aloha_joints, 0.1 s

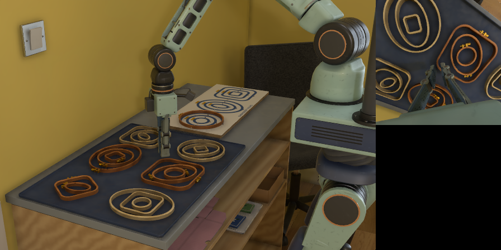R joints 14 53 31 106 -46 35 2, 499 84 50, 0 0 -100, -70 71 0, 16. Torso joints 433. Base. Camera -181 1297 693, 41 -83 -38, -90 -44 0
[0.253, 0.918, 0.548, 1.847, -0.799, 0.613, 0.027, 0.12, 0.433, 0.000, 0.000, 0.000]

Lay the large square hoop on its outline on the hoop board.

[0.253, 0.919, 0.545, 1.850, -0.803, 0.605, 0.028, 0.12, 0.433, 0.000, 0.000, 0.000]
